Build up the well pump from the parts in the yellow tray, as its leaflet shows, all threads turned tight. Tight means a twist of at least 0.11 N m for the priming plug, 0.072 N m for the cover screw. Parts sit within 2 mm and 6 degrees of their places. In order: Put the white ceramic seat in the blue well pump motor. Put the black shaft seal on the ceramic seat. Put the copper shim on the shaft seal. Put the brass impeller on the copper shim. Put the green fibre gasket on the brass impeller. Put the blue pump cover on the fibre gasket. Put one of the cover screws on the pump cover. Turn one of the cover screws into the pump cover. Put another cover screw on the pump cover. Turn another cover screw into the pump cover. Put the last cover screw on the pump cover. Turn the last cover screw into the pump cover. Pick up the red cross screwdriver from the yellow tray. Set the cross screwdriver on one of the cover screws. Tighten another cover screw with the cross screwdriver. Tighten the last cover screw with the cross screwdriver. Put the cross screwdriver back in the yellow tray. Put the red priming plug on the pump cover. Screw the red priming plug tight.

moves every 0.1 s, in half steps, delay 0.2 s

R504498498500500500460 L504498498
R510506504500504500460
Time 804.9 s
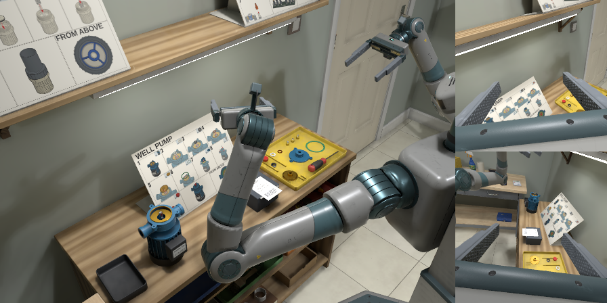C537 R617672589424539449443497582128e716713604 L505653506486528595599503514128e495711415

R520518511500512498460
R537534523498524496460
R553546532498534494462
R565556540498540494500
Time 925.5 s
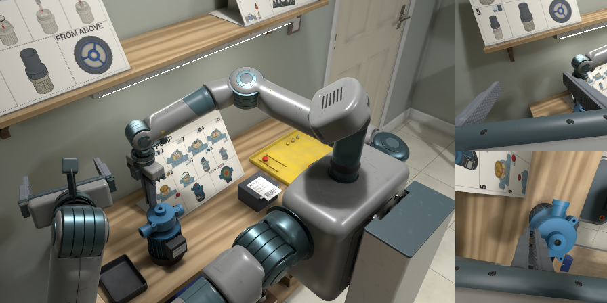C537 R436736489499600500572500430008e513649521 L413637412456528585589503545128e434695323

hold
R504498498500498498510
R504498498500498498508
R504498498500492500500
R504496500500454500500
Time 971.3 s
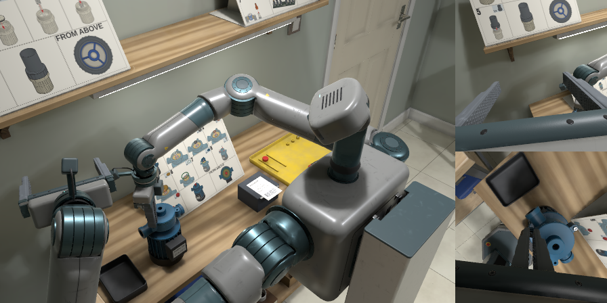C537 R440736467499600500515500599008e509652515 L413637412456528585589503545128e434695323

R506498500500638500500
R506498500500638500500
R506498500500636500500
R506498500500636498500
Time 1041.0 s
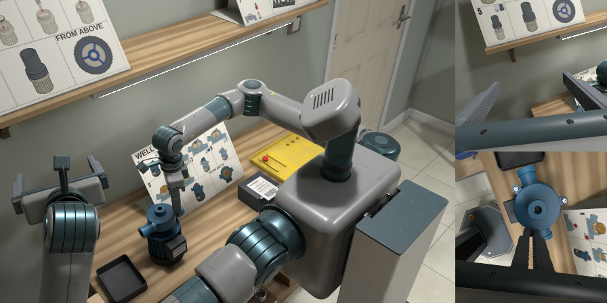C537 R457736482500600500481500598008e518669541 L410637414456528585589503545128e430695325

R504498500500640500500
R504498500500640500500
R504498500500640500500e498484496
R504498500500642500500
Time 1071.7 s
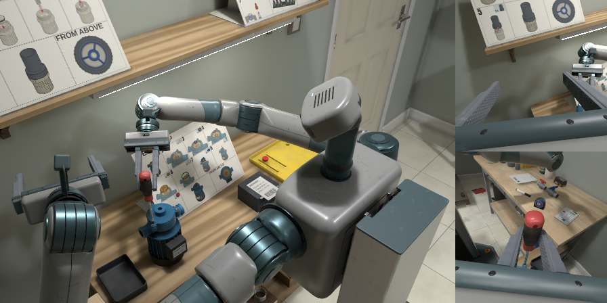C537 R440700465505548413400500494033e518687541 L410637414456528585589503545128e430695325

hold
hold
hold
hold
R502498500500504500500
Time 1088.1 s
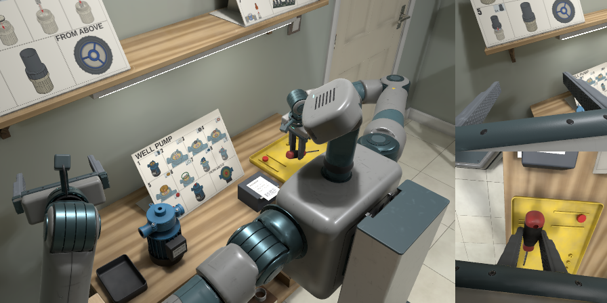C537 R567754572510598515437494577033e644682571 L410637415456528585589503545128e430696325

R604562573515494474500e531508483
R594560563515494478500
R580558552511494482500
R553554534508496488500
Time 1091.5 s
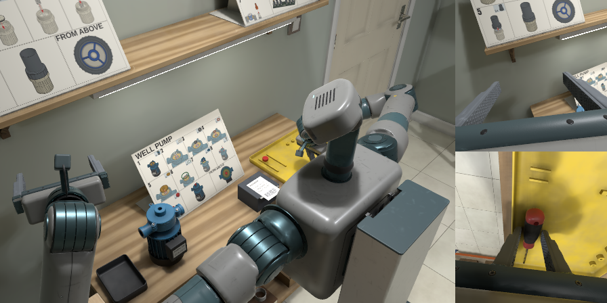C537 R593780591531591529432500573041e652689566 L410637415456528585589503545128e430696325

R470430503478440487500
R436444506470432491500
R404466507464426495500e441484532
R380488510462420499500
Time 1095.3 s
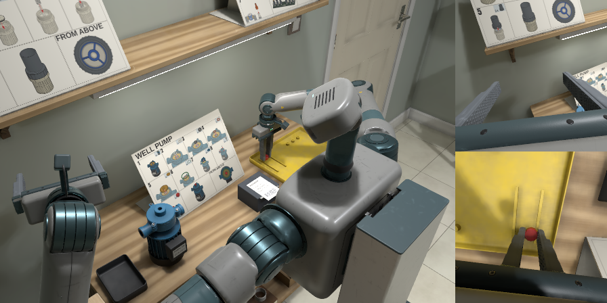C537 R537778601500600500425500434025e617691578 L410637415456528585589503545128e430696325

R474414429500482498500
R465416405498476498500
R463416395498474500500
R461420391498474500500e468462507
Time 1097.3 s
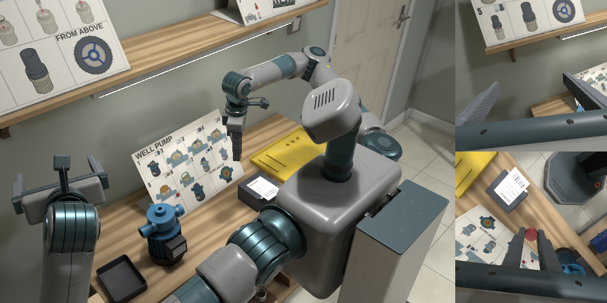C537 R504714519501600501488501401025e571656574 L410637414456528585589503545128e430696325

R399494409498468502500e378492436
R393508417498470502500
R390518425500470502500
R386528432500472502500
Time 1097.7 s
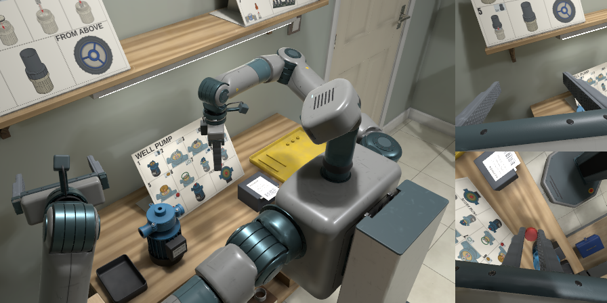C537 R487711502501600500506500400025e549653563 L409637414456528585589503545128e430695325

R384536438500472502500
R382540440500474502500
R384540442500474504500
R388538443500474504500
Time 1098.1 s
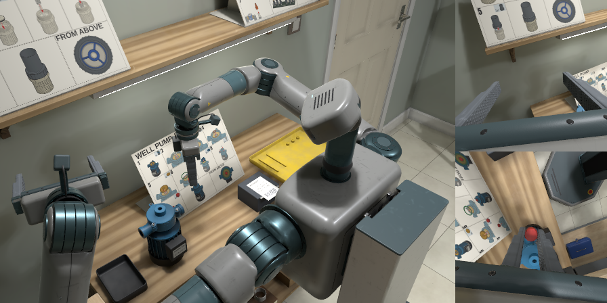C537 R468715490502600500523500403025e530656550 L409637414456528585589503545128e430695325

R396538449500476504500
R423540464500482502500
R453540477500488502500
R480528493
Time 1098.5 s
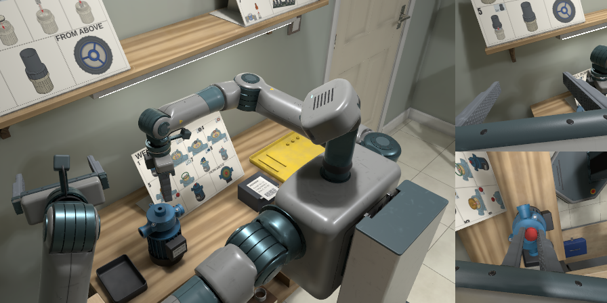C537 R449722480502600500537499407025e515661536 L409637414456528585589503545128e430695325

hold
R502504502500500502500
hold
hold
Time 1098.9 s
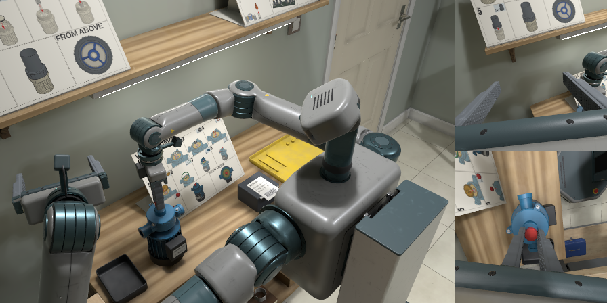C537 R444727478501600500541499409025e511664531 L410637415456528585589503545128e430695325

hold
R502498500
hold
R502502500
R502506502
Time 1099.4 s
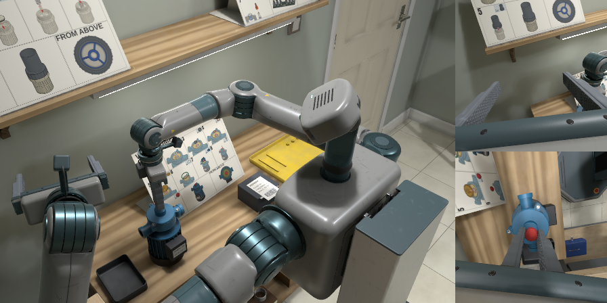C537 R444727478501600500541500409025e511665531 L410637414456528585589503545128e430695325

R502510502
R502510502
R502510502
R502508500
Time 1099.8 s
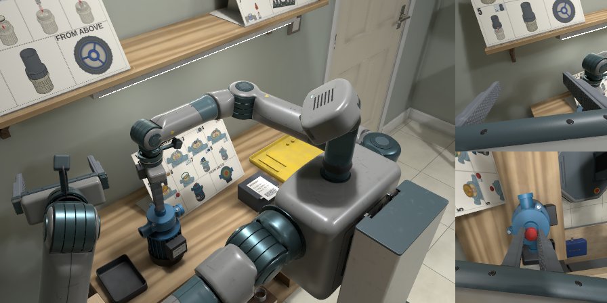C537 R444729479501600500541500409025e511665531 L410637414456528585589503545128e430695325

R504506500
hold
hold
R502500500500546500500
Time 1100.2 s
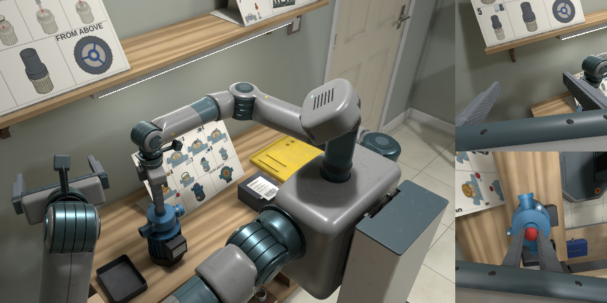C537 R444730479500600500541500409025e511666531 L410637414456528585589503545128e430695325

R502500500500590500500
R502500500500624500500e498486494
R502500500500634502500
R502500500500638500500
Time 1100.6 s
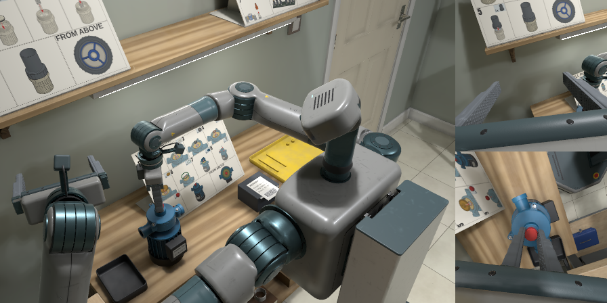C537 R444730479501600500511500401025e511666531 L410637414456528585589503545128e430695325

R502500498500638500500
R502500498500638500500
R502500498500638500500
R502500498502638500500
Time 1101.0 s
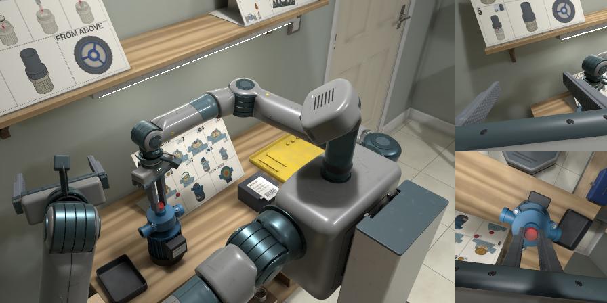C537 R444730479500600499436500423025e511663531 L410637415456528585589503545128e430695325

R502500498502638500500
R502500498500638500500
R502500498500638500500
R502500498500638500500
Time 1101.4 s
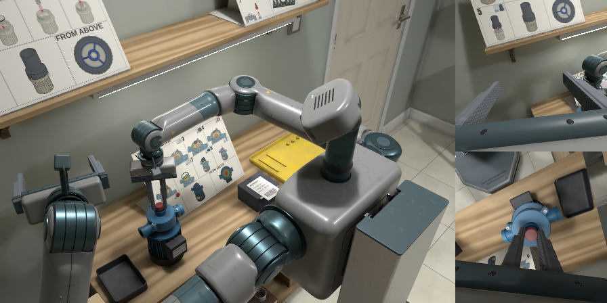C537 R444730479500600500400500494025e512661531 L410637415456528585589503545128e430695325

R500500498500638500500
R500500498500638500500
R500500498500638500500
R500500498500638502500e500474490
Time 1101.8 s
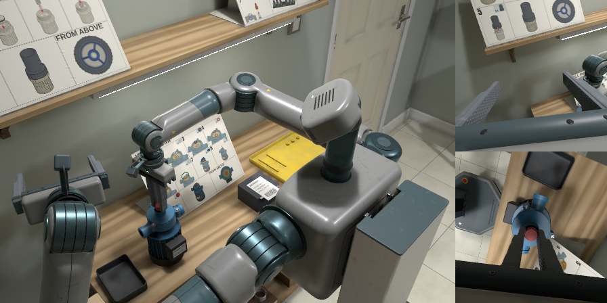C537 R444730479500600500427500568025e512658530 L410637414456528585589503545128e430695325

R500500498500638502500
R500500498500638502500
R500500498500640502500
R500500500500638502500
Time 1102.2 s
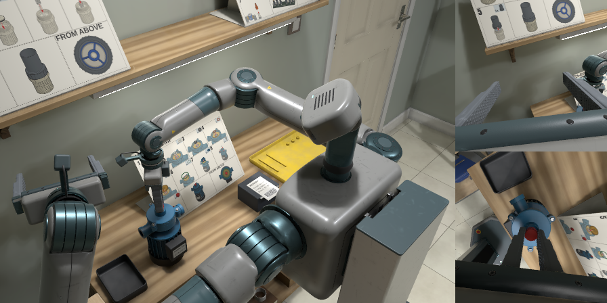C537 R444730479500600500499500600025e512654529 L410637414456528585589503545128e430695325

R500500500500638500500
R500500500500638500500
R500500500502638500500
R500500500502638500500
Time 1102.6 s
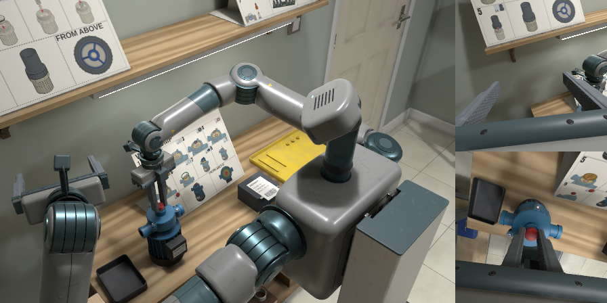C537 R444730479500600500572500569025e513650528 L410637414456528585589503545128e430695325

R500500500502638500500
R500500500502638500500
R502500500502632500500e497462470
R502500500502594500500
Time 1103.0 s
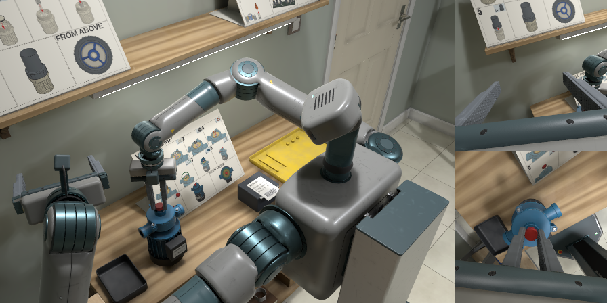C537 R444730479500600500600500495025e513644526 L410637414456528585589503545128e430695325

hold
R502500500500518500500
hold
hold
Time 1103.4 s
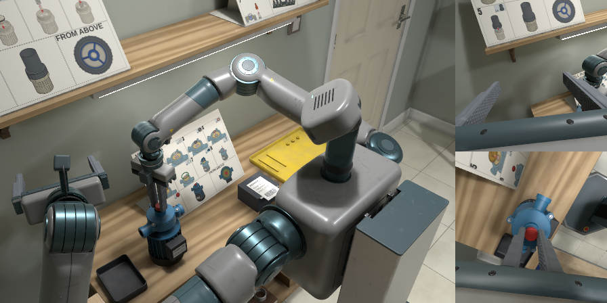C537 R444730479500600500585500447025e513639522 L410637414456528585589503545128e430695325

hold
hold
R502500500500498500510
hold
hold
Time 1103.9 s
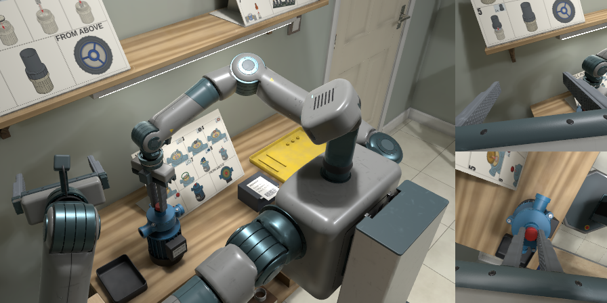C537 R444730479500600500584500446025e513639522 L410637414456528585589503545128e430695325

hold
R504496500500476502500
R504496500500432500500
R504498500500394500500
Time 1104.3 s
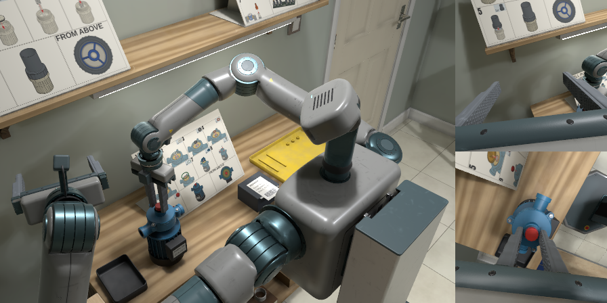C537 R444731479501600500585500447035e513639522 L409637414456528585589503545128e430695325

R502498500500372500500
R502500500500364500500
R502498500500362500500
R504498500500362500500
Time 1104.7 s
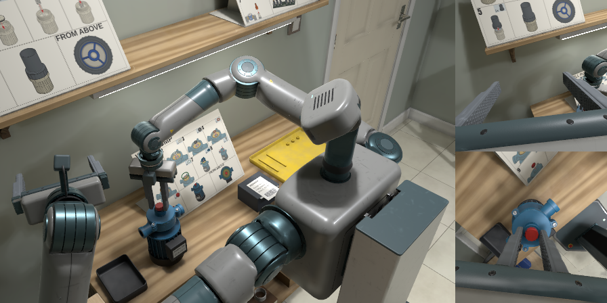C537 R444731479500600500600500494035e513643524 L410637414456528585589503545128e430695325

R504498500500362500500
R504500500500362500500
R502498500500362500500
R502498500498362500500
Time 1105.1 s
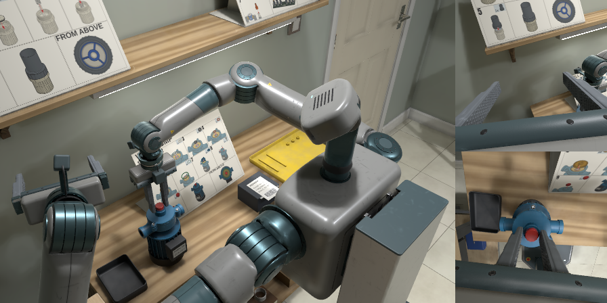C537 R444731479500600500573500568035e513649527 L410637414456528585589503545128e430695325

R504498500500362500500
R504498500500362500500
R504498500500362500500
R502498500498362500500
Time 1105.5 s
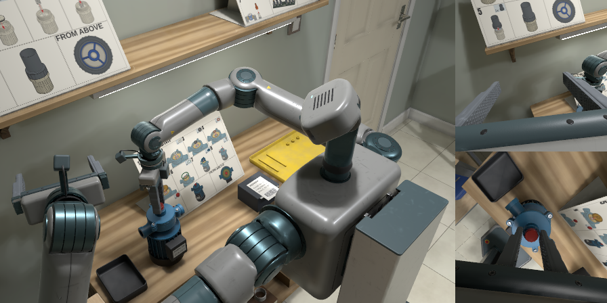C537 R444731479500600500500500600035e512654529 L410637414456528585589503545128e430695325

R504498500500362500500
R504498500500362500500
R504498500500362500500
R504500500500362500500
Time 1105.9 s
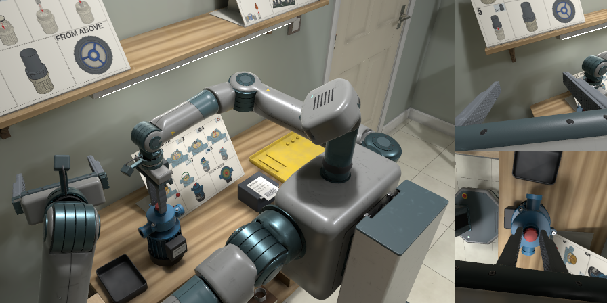C537 R444731479500600500428500569035e512658530 L410637414456528585589503545128e430695325

R502498500500362500500
R502498500500362500500
R504498500500362500500
R504498498500362500500
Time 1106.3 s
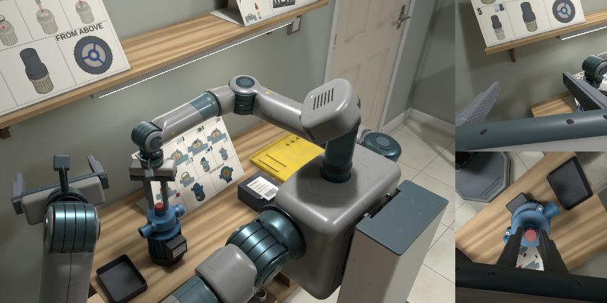C537 R444731479500600500400500495035e512661531 L410637414456528585589503545128e430695325

R504498500500362500500
R504498500500362500500
R502498500500362500500
R502498500500362500500
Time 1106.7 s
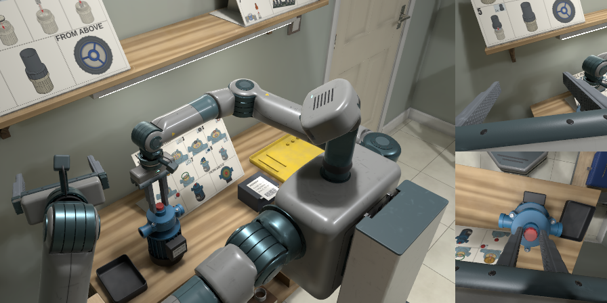C537 R444731479500600500435500424035e511664531 L410637414456528585589503545128e430695325

R502498500500362500500
R504498500500386500500
R504498500500428500500
hold
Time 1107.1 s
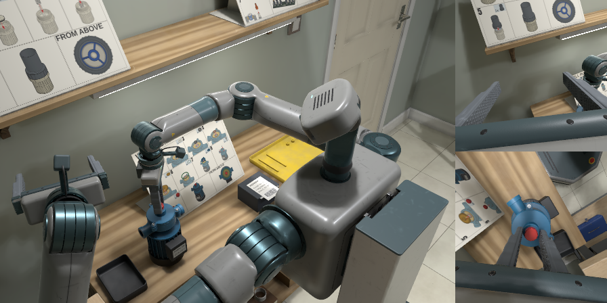C537 R444731479500600500511500401035e511666531 L410637414456528585589503545128e430695325

hold
hold
hold
hold
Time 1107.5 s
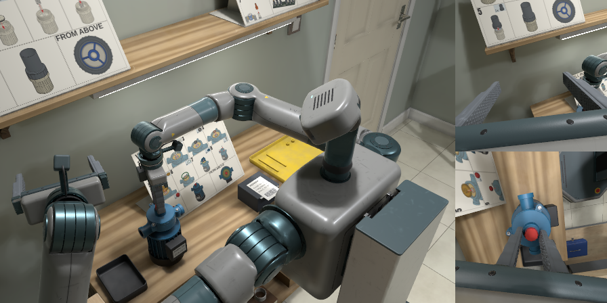C537 R444731479500600500541500409035e511667531 L410637414456528585589503545128e430695325

hold
R504498500
hold
R506498500
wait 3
R502498500500500500466
hold
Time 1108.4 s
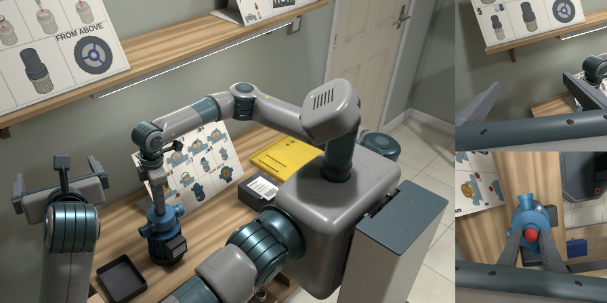C537 R444731479500600500541500409035e511667531 L410637414456528585589503545128e430695325

hold
hold
R504498500500508500500
R504498500500546500500
R504498500500588500500
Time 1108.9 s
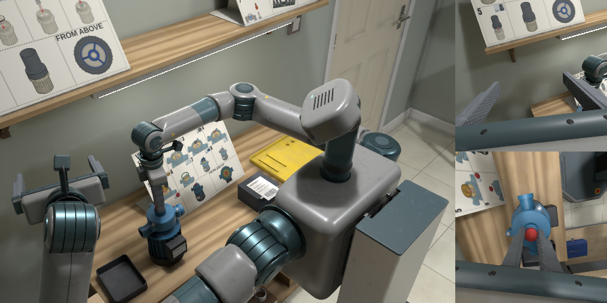C537 R444731479501600500541500409024e511667531 L410637414456528585589503545128e430695325

R504498500500620500500e498484494
R504498500500632500500
R504498500500636500500
R502498500500638500500
